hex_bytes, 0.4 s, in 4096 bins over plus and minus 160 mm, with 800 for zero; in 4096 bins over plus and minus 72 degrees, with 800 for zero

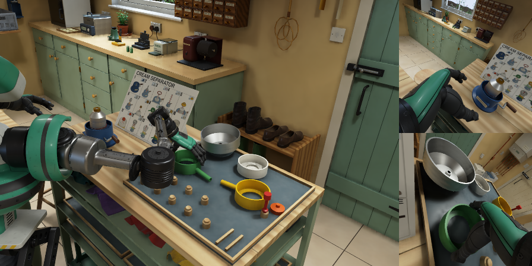R -21 695 1124, 1 100 0, 100 -1 2, 96, tips 15 -16 120, 21 116 118, 4 113 121, -12 110 120, -28 107 101. L -607 566 1257, 81 58 11, 14 -1 -99, 86, tips 15 4 124, 24 -97 125, 6 -97 126, -10 -41 66, -22 -39 60. Base. Camera 738, 2 45 89, 100 -5 0

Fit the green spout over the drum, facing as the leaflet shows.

81A7926568018027820008008008007FD7F17F58008008007FF7DA80880080080080080080080080080019C800800800800800800800800800800800800800800800800800800
